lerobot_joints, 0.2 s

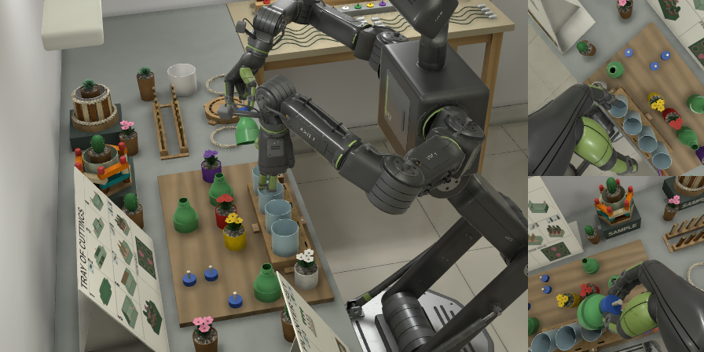R joints 104 58 -81 119 -90 77 -65, 453 -141 289, 1 70 -72, 75 -47 -45, 23, tips 16 27 124, 23 65 125, 5 65 125, -10 43 56, -22 42 50. L joints 110 45 -83 95 111 -101 142, 462 150 317, -1 -73 -69, -5 -69 73, 87, tips 14 4 124, 24 -97 126, 7 -98 125, -10 -40 66, -22 -39 59. Torso joints 385. Base. Camera 707 1524 1301, -14 -80 -59, -98 20 -4
{"right_j1.pos": 104.0, "right_j2.pos": 58.2, "right_j3.pos": -80.9, "right_j4.pos": 118.7, "right_j5.pos": -90.2, "right_j6.pos": 77.2, "right_j7.pos": -65.0, "right_grip.pos": 24, "right_thumb_x.pos": 16.3, "right_thumb_y.pos": 26.8, "right_thumb_z.pos": 124.1, "right_index_x.pos": 23.2, "right_index_y.pos": 65.4, "right_index_z.pos": 125.4, "right_middle_x.pos": 5.5, "right_middle_y.pos": 65.0, "right_middle_z.pos": 124.8, "right_ring_x.pos": -10.0, "right_ring_y.pos": 43.2, "right_ring_z.pos": 55.6, "right_little_x.pos": -22.0, "right_little_y.pos": 41.9, "right_little_z.pos": 50.4, "left_j1.pos": 109.6, "left_j2.pos": 45.3, "left_j3.pos": -82.8, "left_j4.pos": 95.3, "left_j5.pos": 110.9, "left_j6.pos": -100.5, "left_j7.pos": 142.3, "left_grip.pos": 90, "left_thumb_x.pos": 14.5, "left_thumb_y.pos": 3.9, "left_thumb_z.pos": 124.2, "left_index_x.pos": 23.9, "left_index_y.pos": -97.3, "left_index_z.pos": 125.5, "left_middle_x.pos": 6.6, "left_middle_y.pos": -97.9, "left_middle_z.pos": 125.0, "left_ring_x.pos": -10.1, "left_ring_y.pos": -40.4, "left_ring_z.pos": 65.9, "left_little_x.pos": -21.6, "left_little_y.pos": -39.0, "left_little_z.pos": 59.2, "t1.pos": 384.8, "forward.pos": 0.0, "left.pos": 0.0, "turn_left.pos": 0.0}

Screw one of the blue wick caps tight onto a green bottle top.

{"right_j1.pos": 94.2, "right_j2.pos": 63.3, "right_j3.pos": -76.6, "right_j4.pos": 122.7, "right_j5.pos": -92.9, "right_j6.pos": 53.6, "right_j7.pos": -67.5, "right_grip.pos": 9, "right_thumb_x.pos": 17.4, "right_thumb_y.pos": 50.0, "right_thumb_z.pos": 116.9, "right_index_x.pos": 21.8, "right_index_y.pos": 52.9, "right_index_z.pos": 121.3, "right_middle_x.pos": 5.3, "right_middle_y.pos": 53.7, "right_middle_z.pos": 120.1, "right_ring_x.pos": -10.4, "right_ring_y.pos": 42.6, "right_ring_z.pos": 55.9, "right_little_x.pos": -21.5, "right_little_y.pos": 41.4, "right_little_z.pos": 51.2, "left_j1.pos": 104.8, "left_j2.pos": 45.5, "left_j3.pos": -80.4, "left_j4.pos": 88.6, "left_j5.pos": 123.4, "left_j6.pos": -98.2, "left_j7.pos": 150.7, "left_grip.pos": 90, "left_thumb_x.pos": 14.5, "left_thumb_y.pos": 3.9, "left_thumb_z.pos": 124.2, "left_index_x.pos": 23.8, "left_index_y.pos": -97.5, "left_index_z.pos": 125.1, "left_middle_x.pos": 6.5, "left_middle_y.pos": -98.2, "left_middle_z.pos": 125.0, "left_ring_x.pos": -10.1, "left_ring_y.pos": -40.3, "left_ring_z.pos": 65.5, "left_little_x.pos": -21.4, "left_little_y.pos": -39.0, "left_little_z.pos": 59.2, "t1.pos": 384.8, "forward.pos": 0.0, "left.pos": 0.0, "turn_left.pos": 0.0}
